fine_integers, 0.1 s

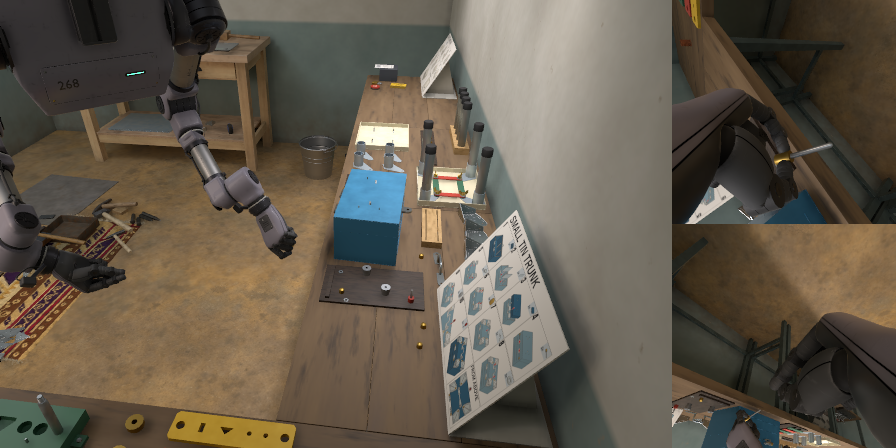R 93 -85 929, 43 90 -4, -26 8 -96, 0, tips 9 45 121, 20 47 125, 5 43 69, -12 41 60, -27 38 55. L 166 349 865, 14 72 -68, -78 50 37, 1, tips 16 -35 108, 22 -56 109, 5 -45 63, -12 -43 56, -28 -40 50. Base. Camera 1065 -195 1623, -66 51 -55, 61 79 0
9347,-8467,92874,-15071,5634,-1313,0,890,4540,12147,2041,4726,12458,500,4349,6862,-1153,4123,6021,-2729,3841,5517,16623,34859,86504,-10418,22898,8997,72,1574,-3459,10803,2165,-5577,10943,500,-4486,6303,-1178,-4291,5554,-2771,-3997,5044,0,0,0

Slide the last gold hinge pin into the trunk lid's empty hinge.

9347,-8449,92886,-15068,5634,-1313,0,1060,4638,12142,2035,4710,12483,500,4347,6926,-1151,4125,6012,-2728,3843,5510,16767,36291,87310,-7749,22429,10477,0,1684,-3912,10662,2166,-5094,10679,500,-4488,6295,-1158,-4211,5629,-2750,-4004,5037,1,0,0
